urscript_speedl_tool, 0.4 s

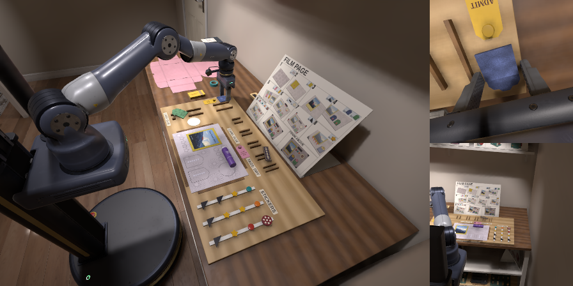R 58 566 890, 0 100 0, -41 0 91, 56. Base. Camera 594, 1 72 70, 100 -1 0

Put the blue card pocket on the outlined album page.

speedl(in_tool([0.000, 0.000, 0.000, -0.01, -0.01, 0.00]), a=5)
rq_move(145)
set_base([0.000, 0.000, 0.000])
